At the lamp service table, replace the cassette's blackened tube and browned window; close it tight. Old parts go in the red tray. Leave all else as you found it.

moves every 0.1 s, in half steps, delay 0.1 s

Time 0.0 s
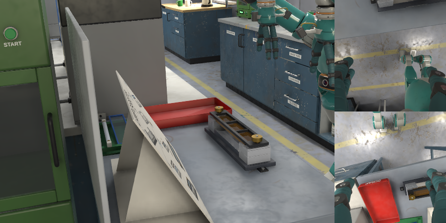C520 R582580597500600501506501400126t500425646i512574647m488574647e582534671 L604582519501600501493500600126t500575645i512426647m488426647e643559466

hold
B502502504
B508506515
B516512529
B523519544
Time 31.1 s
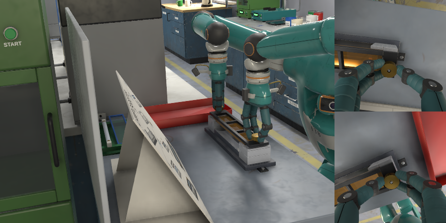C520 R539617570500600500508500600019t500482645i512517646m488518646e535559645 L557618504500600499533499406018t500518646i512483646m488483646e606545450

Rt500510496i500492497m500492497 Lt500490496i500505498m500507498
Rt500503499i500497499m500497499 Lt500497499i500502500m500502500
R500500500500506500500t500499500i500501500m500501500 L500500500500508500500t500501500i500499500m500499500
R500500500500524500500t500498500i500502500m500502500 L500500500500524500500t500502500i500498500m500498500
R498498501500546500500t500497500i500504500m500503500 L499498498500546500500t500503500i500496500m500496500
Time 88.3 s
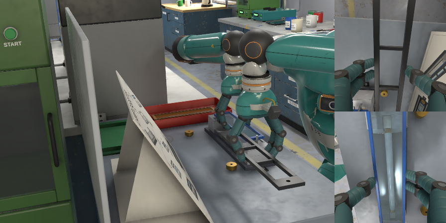C520 R548620536501600496403500475049t500467645i512533646m488533646e515575604 L546609457500600500403500475050t500533645i512467646m488467646e617558435

R499500503497498499500
R499504503
R499508503497500499500
R501510502
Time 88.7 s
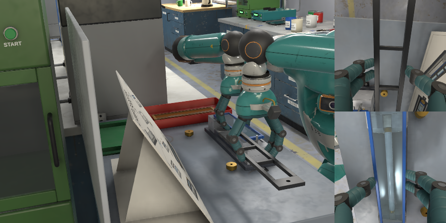C520 R548621537501600495403500474049t500467645i512533646m488533646e515575606 L546609457500600500403500475050t500533645i512467646m488467646e617558435

R500508500
R500504500
R498502505
R498502510
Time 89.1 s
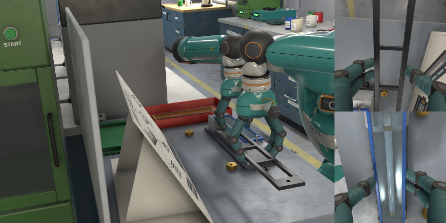C520 R548622537501600495403500474049t500467645i512533646m488533646e515576606 L546609457500600501403500475050t500533645i512467646m488467646e617558435

R497502508503500501500
R499504503505500502500
R500506500505500502500
R502506499504500500500
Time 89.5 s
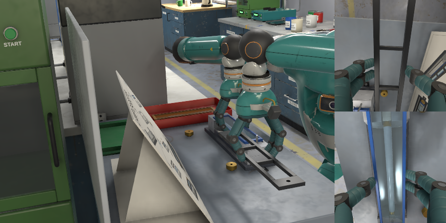C520 R547623538501600497403500474049t500467645i512533646m488533646e515576607 L546609457500600501403500474050t500533645i512467646m488467646e617558435

hold
R500500500
hold
R500500500
Rt500515497i500488498m500488498
Rt500507499i500495499m500495499
Rt500499500i500501500m500501500
Rt500498500i500502500m500502500
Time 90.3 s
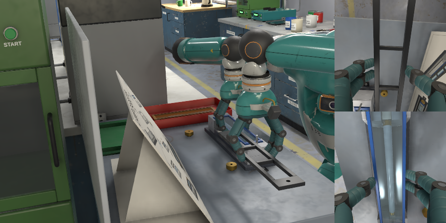C520 R547624538501600498403500474050t500466645i512533646m488533646e515576605 L546609457500600500403500475050t500533645i512467646m488467646e617558435

Rt500497500i500503500m500503500
R500488500t500497500i500504500m500504500
R500474500t500495500i500505500m500505500
R498456505500488500500
R495442513500470500500m500503500
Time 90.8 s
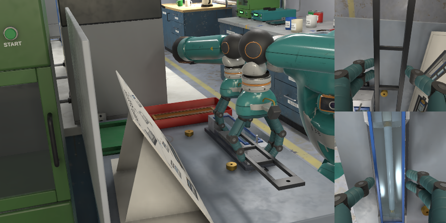C520 R547621538501600498403500474058t500462645i512537646m488537646e515575605 L546609457500600500403500475050t500533645i512467646m488467646e617558435

R489448524499450503500
R485470530499432503500
R482490538501418502500
R479498542501408502500e511502552
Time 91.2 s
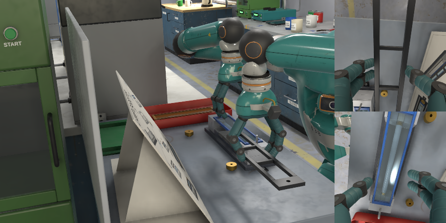C520 R545611542500600498418499443063t500459645i512539646m488540646e516571610 L546609457500600501403500475050t500533645i512467646m488467646e617558435

R478500544501404502500e515498555 L500500515
R480498544501402502500 L500500535
R480498544502400504500 L501500563
R478500544502400504500 L501500584
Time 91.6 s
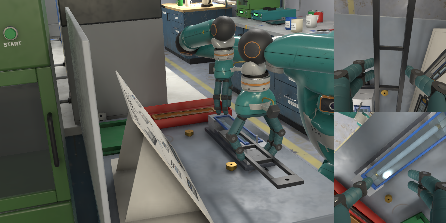C520 R541611552501600498473499404063t500459645i512539646m488540646e519572621 L546609460500600501403500474050t500533645i512467646m488467646e616558435

R478500544501402502500 L501502604499500498500
R480498544501402502500 L501502615
R480498544501402502500 L501502619
R480498544501402502500e537476560 L503502618
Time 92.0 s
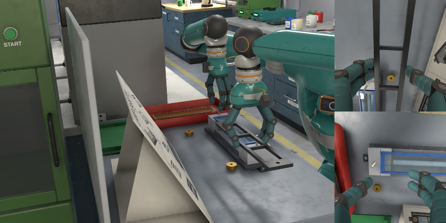C520 R536611561500600499543499410063t500459645i512539646m488540646e524571633 L546610481501600500403501474050t500533645i512467646m488467646e609557442

R478500544501402502500 L503504618
R478498544501400502500 L503502618
R480500544501400502500 L501504619
R480498544501402502500 L500504617
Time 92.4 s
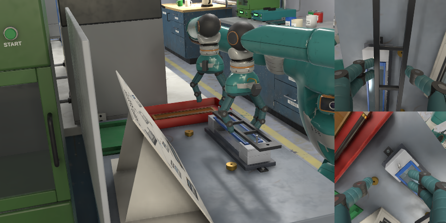C520 R532610571500600499592500461063t500459645i512539646m488540646e532566644 L547610507501600500403501474050t500533645i512467646m488467646e598555454

R479498542501402502500 L503502608
R479498542501402502500 L502502597
R481498541501408502500e555454526 L502506575502500499500
R483498536500418500500 L501510552
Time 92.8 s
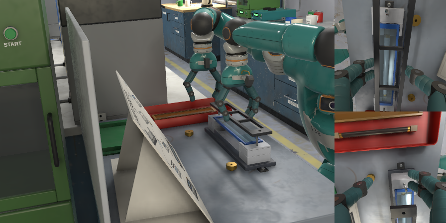C520 R527610580500600500595500531063t500459645i512539646m488540646e544555653 L547611530501600500403501474050t500533645i512467646m488467646e590554469

R485498526500436500500 L500512526500500500500
R490500517501456502500 L499514509
R496500511501476502500 L500510500
R500500504500490500500
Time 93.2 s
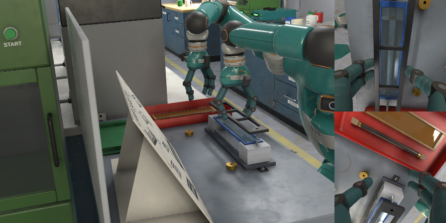C520 R524610586500600500570500572063t500459645i512539646m488540646e551550656 L547614537502600500403502474050t500533645i512467646m488467646e587555475

hold
R500500500
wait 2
L500500500
L500504500502500499500
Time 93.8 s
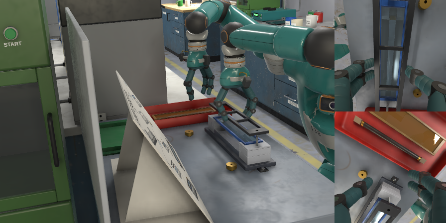C520 R524610587500600500567500575063t500459645i512539646m488540646e552549656 L547614537502600500403502474050t500533645i512467646m488467646e587555475

L500508500
L500510500
L500512500
L500512500
